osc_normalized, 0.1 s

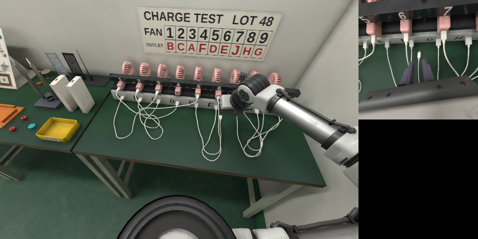R 705 -218 875, 50 2 -87, 2 -100 -1, 21. Base. Camera 248 -3 1344, 66 -2 -75, -4 -100 0

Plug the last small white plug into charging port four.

[0.012, -0.002, -0.066, 0.000, 0.000, 0.000, 0.61, 0.000, 0.000, 0.000]
